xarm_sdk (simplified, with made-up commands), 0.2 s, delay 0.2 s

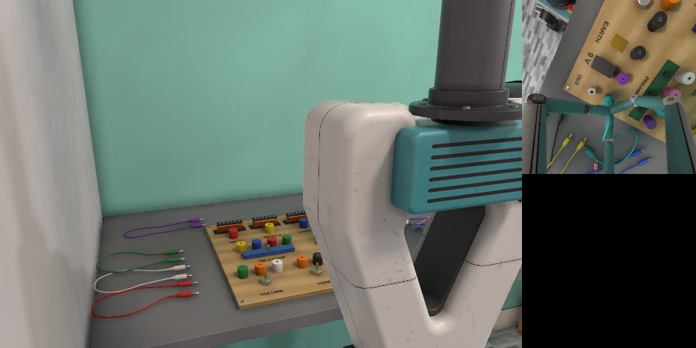R 493 -287 45, 0 0 -100, 100 1 0, 1, tips 0 -4 165, 6 4 167, -8 5 167. Base. Camera -292 259 516, 91 -28 -31, -29 -96 -1
arm.set_servo_cartesian([493.0, -287.1, 44.7, 179.8, 0.0, 90.4])
arm.set_gripper_position(4)
arm.move_thumb(0.0, -4.3, 164.8)
arm.move_index(6.0, 3.9, 167.1)
arm.move_middle(-7.6, 4.7, 167.0)
base.move(0.0, 0.0, 0.0)

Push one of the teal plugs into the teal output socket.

arm.set_servo_cartesian([485.9, -286.5, 36.4, 180.0, 0.0, 90.4])
arm.set_gripper_position(169)
arm.move_thumb(0.0, 18.1, 147.1)
arm.move_index(-24.1, -13.5, 141.6)
arm.move_middle(23.5, -13.7, 141.9)
base.move(0.0, -0.2, 0.0)
